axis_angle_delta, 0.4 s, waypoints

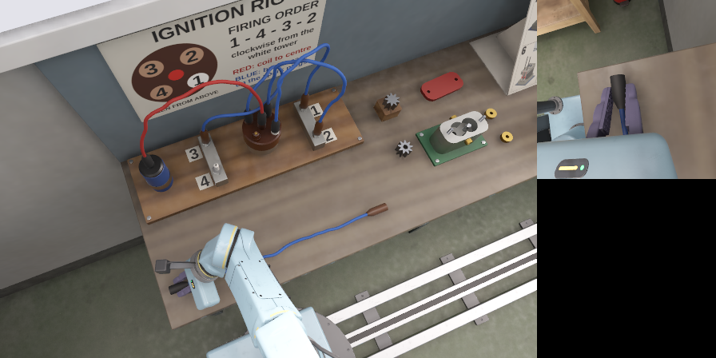R 342 177 31, 1 71 -71, 100 -1 0, 18. Base. Camera 190 44 939, 31 -15 -94, -38 -92 2

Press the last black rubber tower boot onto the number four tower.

position: 1.3 -1.6 10.5; rotation: -0.94 -0.34 0.08 19.1; gripper: 0.0
